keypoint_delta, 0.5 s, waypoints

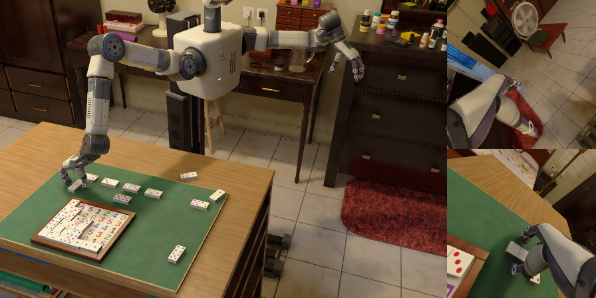R -515 964 1227, -3 100 2, -91 -3 40, 56, tips 15 12 124, 24 83 125, 6 83 125, -9 40 65, -21 39 60. L 507 704 1638, 0 100 0, -80 0 60, 96, tips 15 12 123, 21 -106 124, 4 -106 125, -13 -107 122, -28 -104 102. Base. Camera 1814, 1 55 84, 100 -2 0

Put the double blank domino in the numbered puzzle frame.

R500501501485500505515501493t500507500i500490500m500490500r500500500l500500500 L500500500 B500500500
